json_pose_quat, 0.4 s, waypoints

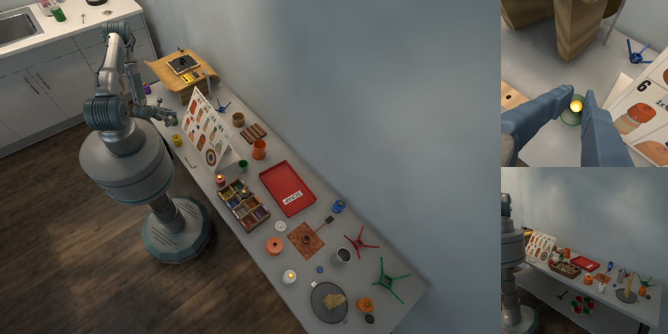R 438 182 907, 72 0 -69, -1 -100 0, 19. Base. Camera -246 -814 2090, 45 28 -85, 55 -84 2
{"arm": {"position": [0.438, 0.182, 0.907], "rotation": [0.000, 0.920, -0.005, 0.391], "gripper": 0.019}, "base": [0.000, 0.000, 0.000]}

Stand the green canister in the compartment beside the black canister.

{"arm": {"position": [0.438, 0.182, 0.927], "rotation": [-0.001, 0.920, -0.005, 0.391], "gripper": 0.000}}
